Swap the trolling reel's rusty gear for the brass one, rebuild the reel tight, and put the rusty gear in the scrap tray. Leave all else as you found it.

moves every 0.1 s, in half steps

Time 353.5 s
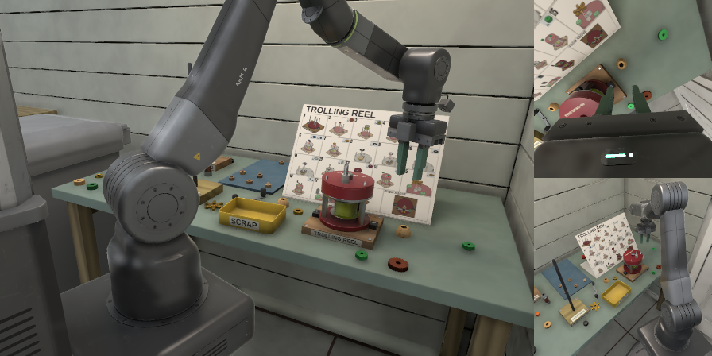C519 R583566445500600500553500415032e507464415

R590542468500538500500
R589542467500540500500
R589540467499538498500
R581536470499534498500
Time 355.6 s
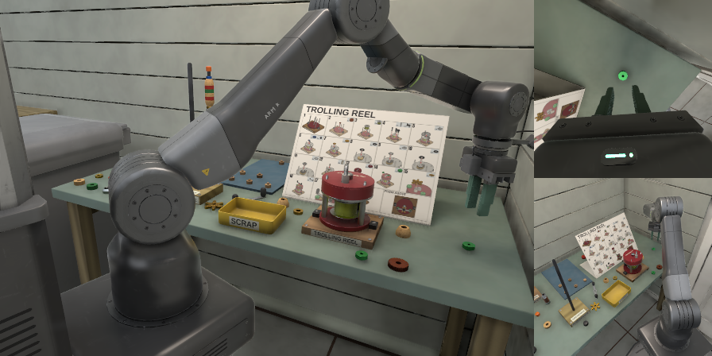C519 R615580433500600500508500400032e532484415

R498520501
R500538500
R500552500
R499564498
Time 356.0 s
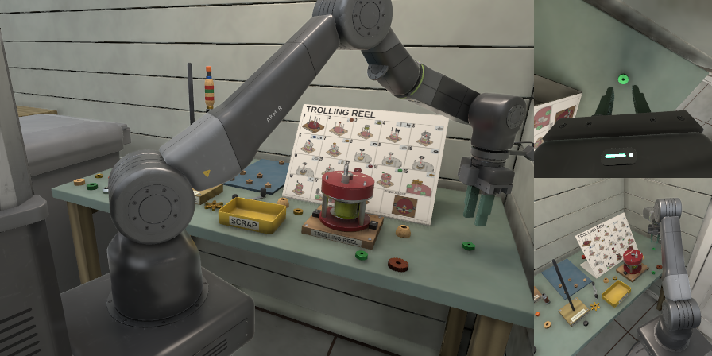C519 R615588433500600500508500400032e535487416

R499568498
R499558498
R500546500
R498530501
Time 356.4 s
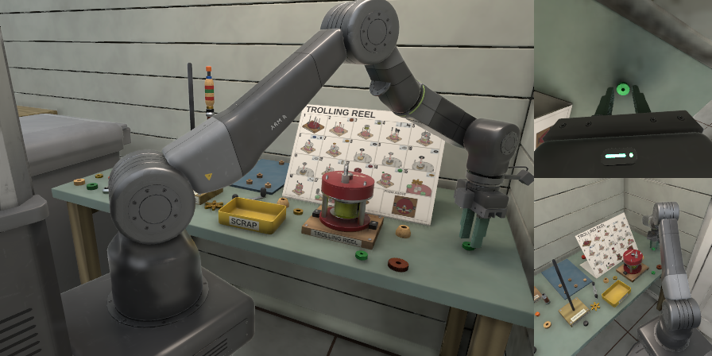C519 R615600433500600500508500400032e538493417

R497520499
R497508499
hold
R500500500500500500468
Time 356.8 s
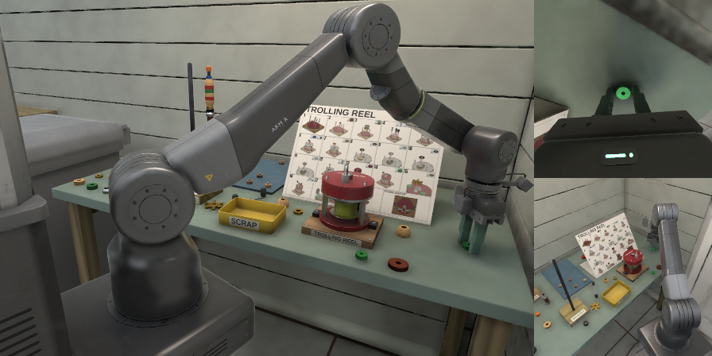C519 R615603433500600500508500400032e539494418

hold
hold
R497500499
hold
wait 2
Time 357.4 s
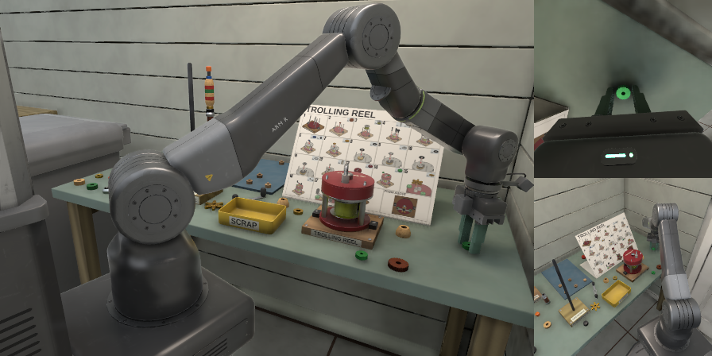C519 R615603433500600500508500400026e539494418

hold
hold
hold
R499490498
R499478498
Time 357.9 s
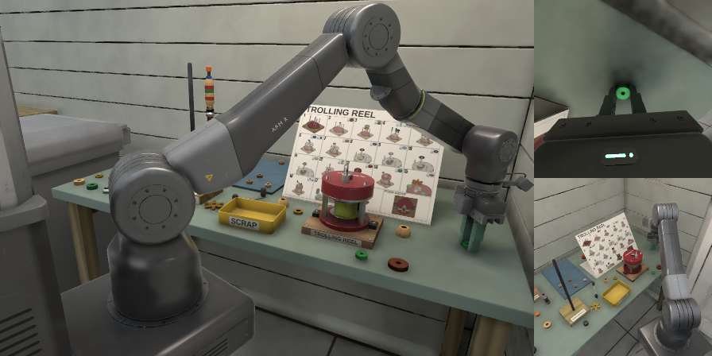C519 R615602433500600500508500400023e539494418

R497470499500498500500
R498468501500494500500
R496464501500476500500
R488462501500454500500
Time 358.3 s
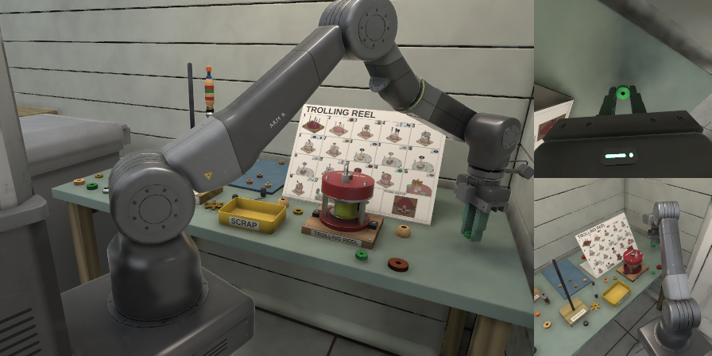C519 R615595433500600500516500401023e537490417

R475454505500426500500
R460448508500406500500
R449446510500396500500
R440448511500392500500
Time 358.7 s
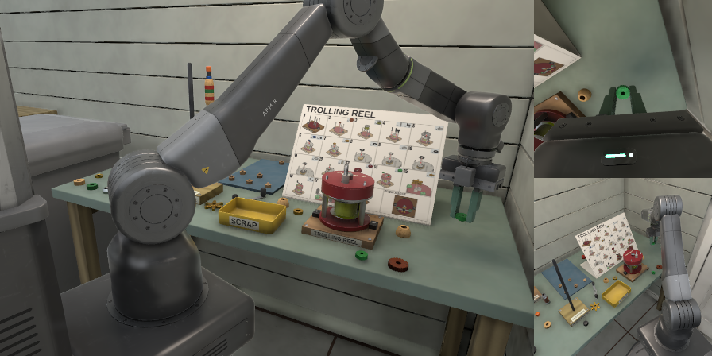C519 R607584435500600500573500432023e529481416

R434452513500390500500
R430454514500390500500
R428456515500390500500
R428458515498390501500
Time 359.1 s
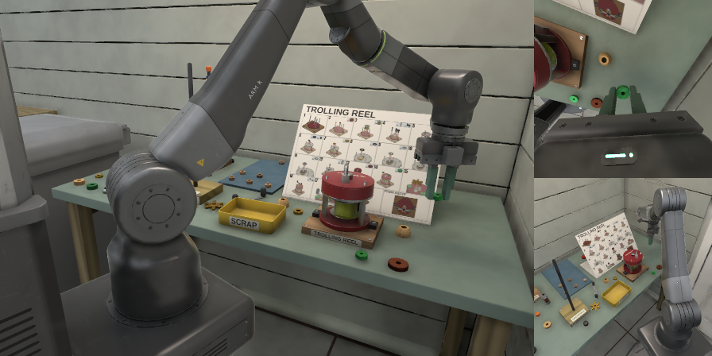C519 R592574438501600500600499508023e516469414

R425460514498390501500
R424460515501390502500
R424460515501392502500
R424462515500392500500
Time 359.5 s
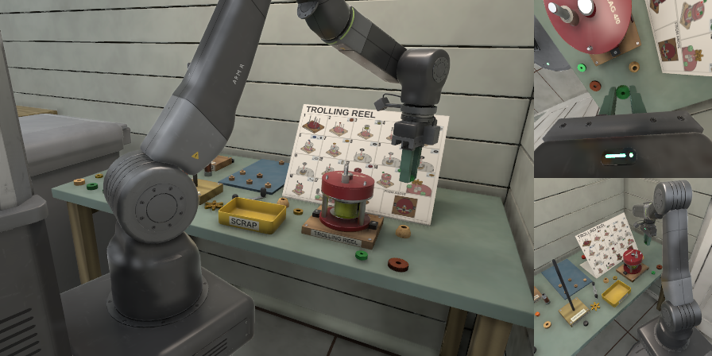C519 R576565441500600500562500578023e502460412

R425466514500390500500
R430468514500390500500
R438476513498398501500
R447484511498410501500
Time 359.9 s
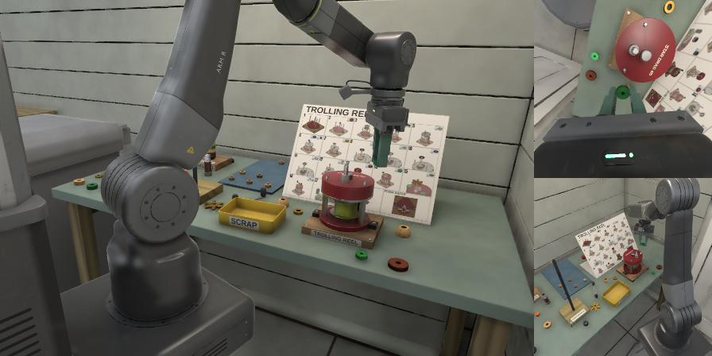C519 R561558444501600500486500599023e489454408

R466496506501436502500
R482510502501462502500
R494530502500482500500
R497546499500494500500
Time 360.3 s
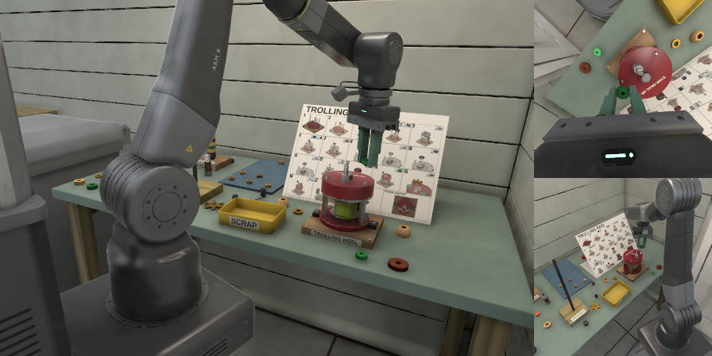C519 R556559446500600500454500589023e487453408

R499548498
R500542500
R500530500
R500520500
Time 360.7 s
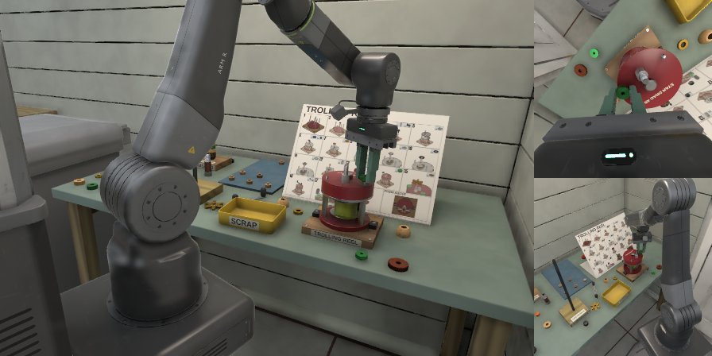C519 R556568445500600500454500589023e490455411

hold
hold
R497504499500550500500
R497504499500600500500
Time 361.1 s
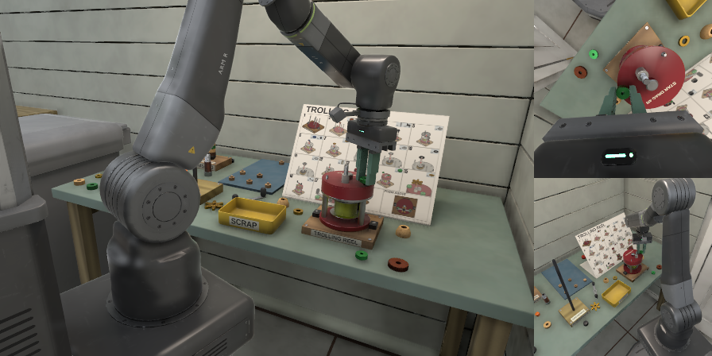C519 R556569445500600500467500594023e491455411

R497504499500618500500
R497504499500620500500
R498504501500620500500
R498504501502622499500
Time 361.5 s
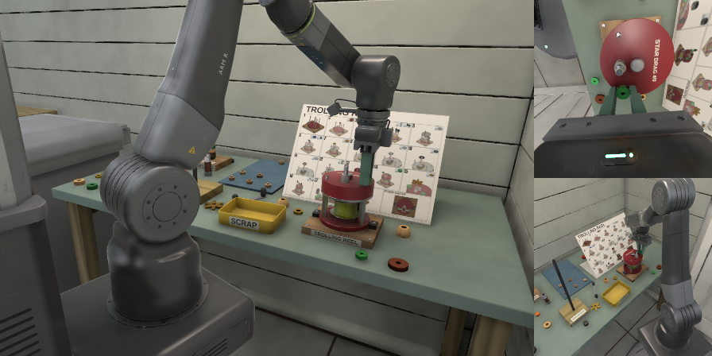C519 R556569445500600499552501586023e491455411

R498504501502622499500
R497504499502620499500
R497504499500620500500
R497504499500622500500
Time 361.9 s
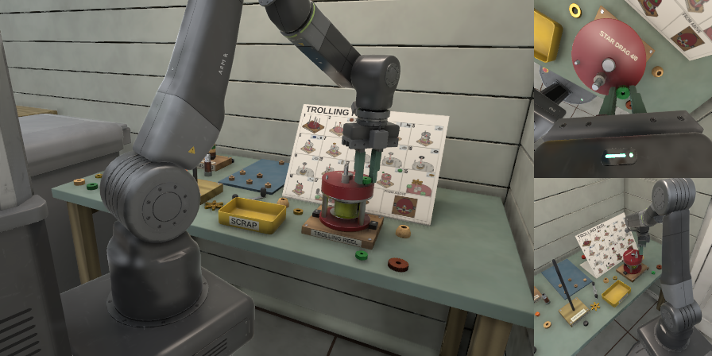C519 R556569445500600500599500513023e491455411

R497504499500622500500
R497504499500620500500
R496504501500620500500
R496504501500622500500
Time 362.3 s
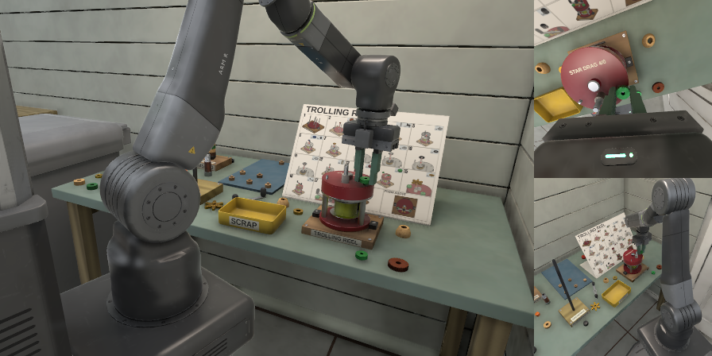C519 R556569445500600500572500431023e491455411

R496504501500622500500
R497504499500622500500
R497504499500620500500
R497504499500620500500
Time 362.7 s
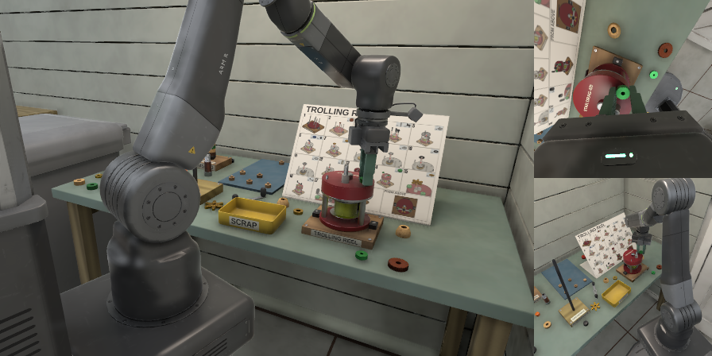C519 R556569445500600500490500400023e491455411

R496504501502622499500
R497504502502622499500
R497504502500620500500
R496504501500620500500
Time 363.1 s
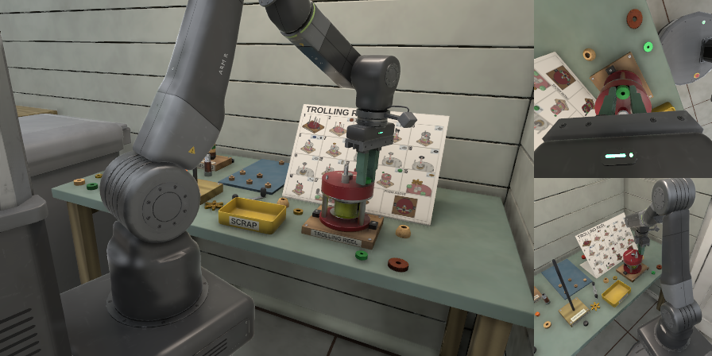C519 R556569445500600500423500437023e491455411

R497504499502622499500
R497504499502622499500
R497504499500620500500
R497504502500612500500
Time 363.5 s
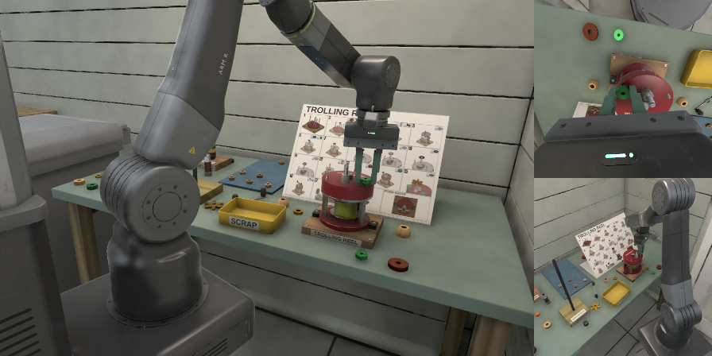C519 R556569445500600500405500532023e491455411

R497504502500572500500
hold
hold
R497504499500502500500
hold
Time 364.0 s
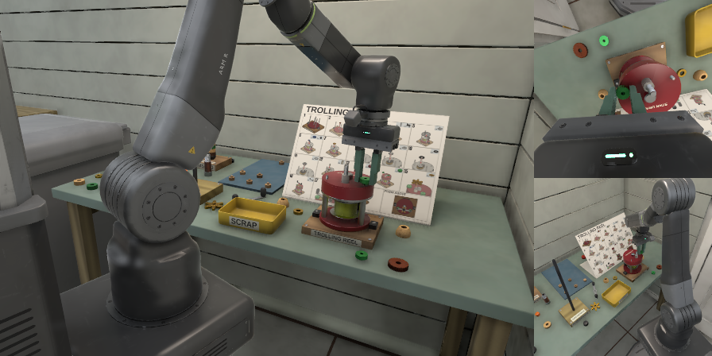C519 R556569445500600500420500560023e491455411

R497504499500500500510
R497504502500500500509
hold
hold
hold
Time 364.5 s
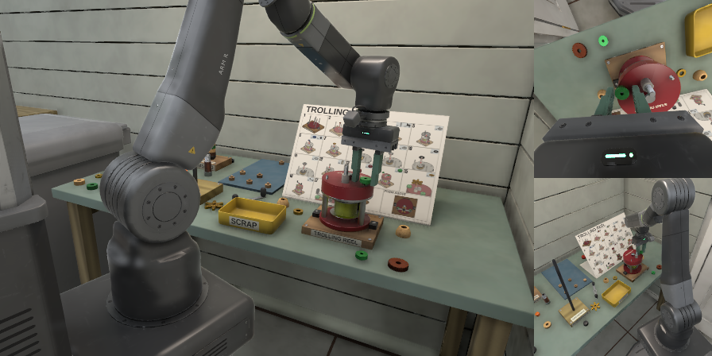C519 R556570446500600500420500560033e491455411

hold
hold
hold
hold
R499502498
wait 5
R502502499
hold
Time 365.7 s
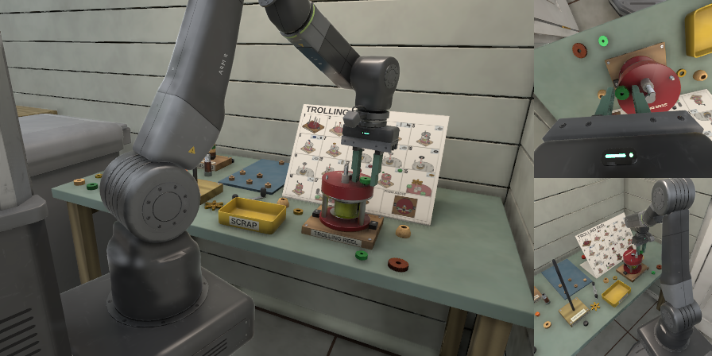C519 R556570445500600500420500560032e491455411

hold
hold
R499502498500454500500
R499502498500406500500
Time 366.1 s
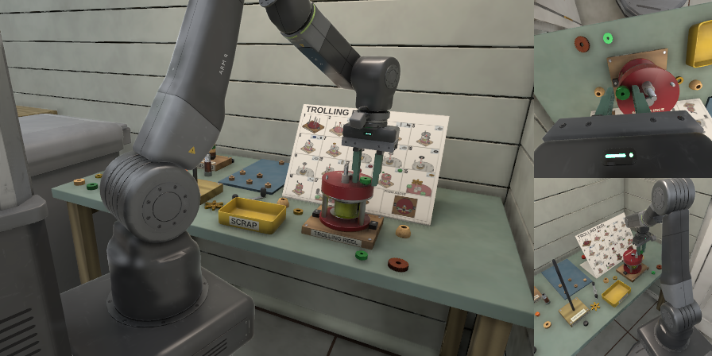C519 R556570445500600500408500539032e491455411

R498502501500390500500
R498500501500388500500
R499500498500388500500
R499502498500388500500
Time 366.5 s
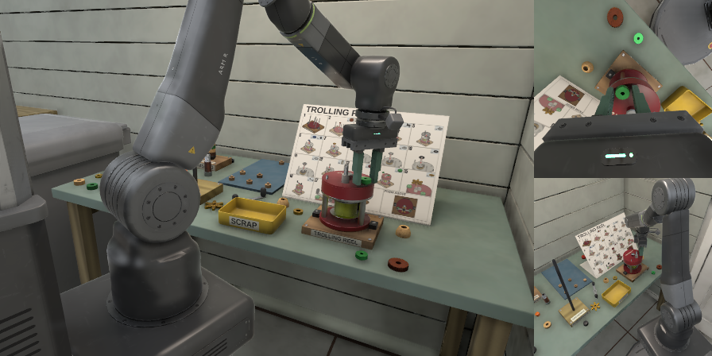C519 R556569445500600500409500458032e491455411

R500502500500388500500
R500502500500388500500
R499500498500388500500
R499500498500388500500
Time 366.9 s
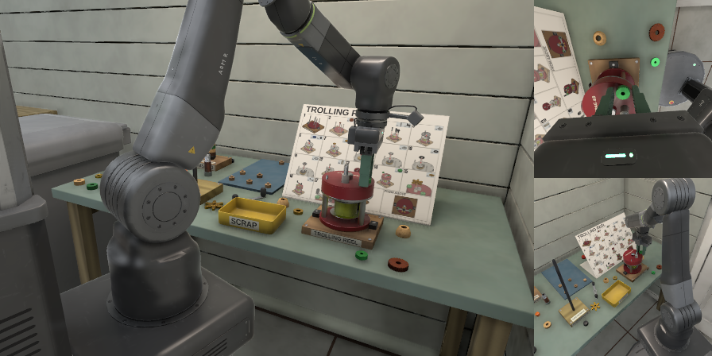C519 R556569445500600500472500404032e491455411

R500502500498388501500
R500502500498388501500
R498502501500388500500
R497500499500390500500
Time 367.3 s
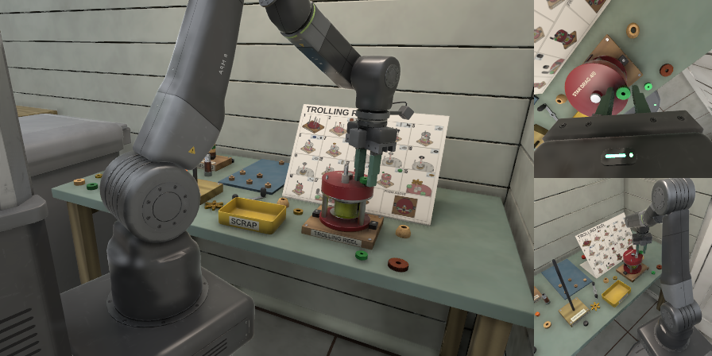C519 R556569445500600500553500415032e491455411

R499500498500390500500
R500500500500388500500
R500502500500388500500
R500502500500388500500
